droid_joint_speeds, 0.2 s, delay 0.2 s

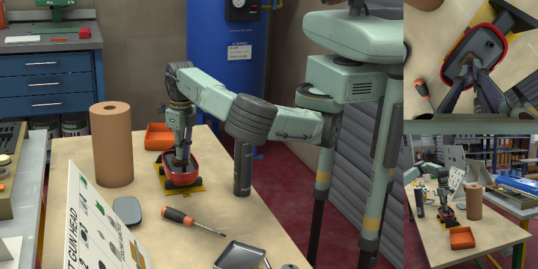R joints -42 108 78 123 68 89 -33, 583 -148 95, 0 0 -100, -75 -66 0, 7. Torso joints 620. Base. Camera 829 1077 690, -22 -89 -39, -97 24 1

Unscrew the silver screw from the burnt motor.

[0.03, -0.02, -0.02, -0.01, 0.01, 0.02, -1.72, 0.96, -0.003, 0.000, 0.000, 0.00]
